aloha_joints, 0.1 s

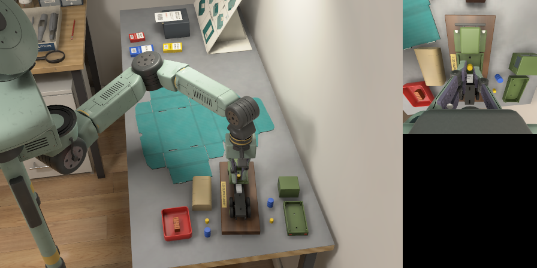R joints -26 100 82 101 79 95 42, 679 -214 80, 0 0 -100, 88 -47 0, 13. Torso joints 601. Base. Camera 145 -1025 1183, 33 64 -69, 88 -47 -2
[-0.458, 1.740, 1.438, 1.762, 1.376, 1.665, 0.735, 0.11, 0.601, 0.000, 0.000, 0.000]

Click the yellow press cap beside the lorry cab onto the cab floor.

[-0.458, 1.740, 1.439, 1.762, 1.376, 1.666, 0.735, 0.21, 0.601, 0.000, 0.000, 0.000]
